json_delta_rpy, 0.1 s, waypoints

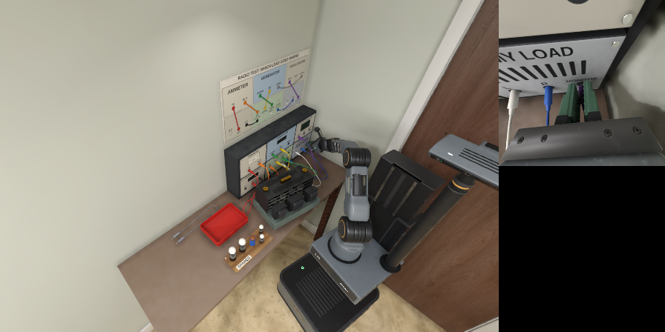R -216 -587 76, 10 -84 -54, -97 -21 14, 11. Base. Camera 773 255 1039, -39 -62 -68, -85 53 1

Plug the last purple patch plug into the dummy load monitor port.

{"arm": {"position": {"x": 4.3, "y": -12.1, "z": 0.0}, "rotation": {"roll": -0.3, "pitch": 0.0, "yaw": 0.5}, "grip": 0.00}, "base": {"forward": -0.9, "left": 0.0, "turn_left": 0.0}}
